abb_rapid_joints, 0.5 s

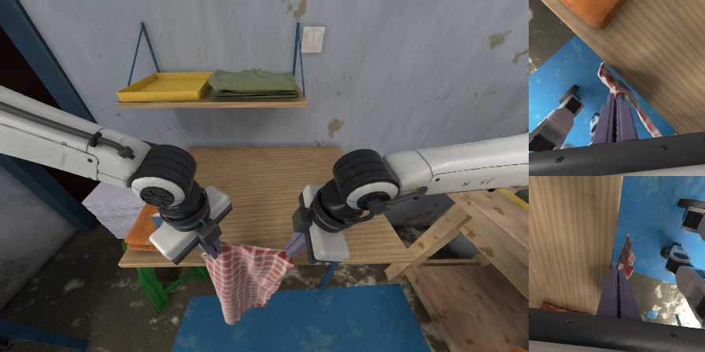R joints 105 39 -105 129 -92 65 0, 359 -65 986, 14 23 -96, -99 0 -14, 2. L joints 131 27 -130 129 102 -54 141, 357 116 985, 13 -2 -99, 80 -60 12, 3. Torso joints 404. Base. Head 0 40. Camera 155 0 1383, 77 0 -64, 0 -100 0
T_ROB_R: MoveAbsJ [105.3,38.7,-104.5,129.3,-92.0,65.2,-0.1], vmax, fine, tool0;
T_ROB_R: g_MoveTo 1.6;
T_ROB_L: MoveAbsJ [130.9,27.1,-129.8,128.9,102.2,-53.7,140.8], vmax, fine, tool0;
T_ROB_L: g_MoveTo 2.5;
Set_torso [404.3];
Set_base [0.0,0.0,0.0];
Set_head [-0.1,40.1];

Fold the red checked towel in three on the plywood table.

T_ROB_R: MoveAbsJ [98.9,39.3,-110.0,121.1,-98.0,61.7,-7.6], vmax, fine, tool0;
T_ROB_R: g_MoveTo 0.0;
T_ROB_L: MoveAbsJ [116.7,24.3,-128.3,118.9,91.7,-56.0,143.3], vmax, fine, tool0;
T_ROB_L: g_MoveTo 0.0;
Set_torso [403.2];
